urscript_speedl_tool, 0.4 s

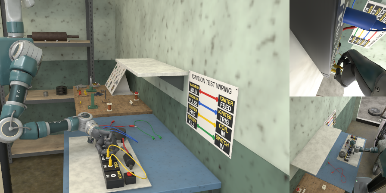R -145 521 1040, 13 40 -91, 99 -4 12, 0, tips 15 37 106, 19 57 108, 7 45 63, -11 43 56, -22 42 51. Base. Camera 584, 0 25 97, 100 -2 0

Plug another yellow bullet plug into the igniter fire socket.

speedl(in_tool([0.020, -0.005, 0.012, 0.00, 0.00, 0.00]), a=5)
rq_move(255)
set_thumb([-0.003, -0.001, 0.001])
set_index([0.000, 0.000, 0.000])
set_middle([0.000, 0.000, 0.000])
set_ring([0.000, 0.000, 0.000])
set_little([0.000, 0.000, 0.000])
set_base([0.000, 0.000, 0.000])
